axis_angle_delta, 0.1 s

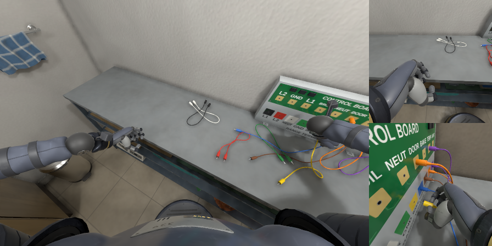R 431 -662 81, 48 -31 -82, -54 -84 0, 2, tips 19 34 107, 18 57 108, 7 45 62, -10 43 56, -22 42 51. L 412 182 90, -10 -56 -82, -98 18 0, 13, tips 17 -27 107, 17 -67 107, 7 -44 74, -10 -40 66, -22 -39 60. Base. Head -2 52. Camera 126 -3 593, 62 -2 -79, -3 -100 0

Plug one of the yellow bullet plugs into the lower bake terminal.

right position: 0.2 -0.2 -0.4; rotation: 0.55 -0.76 0.34 0.1; gripper: 0.0; thumb: 0.2 2.5 -1.8; index: 0.7 -2.4 -2.1; middle: 0.0 0.0 0.0; ring: 0.0 0.0 0.0; little: 0.0 0.0 0.0
left position: 0.0 0.0 0.1; gripper: 1.3; thumb: 0.0 0.0 0.0; index: 0.1 0.0 0.0; middle: 0.0 0.0 0.0; ring: 0.0 0.0 0.0; little: 0.0 0.0 -0.1
base: 0.0 0.0 0.0
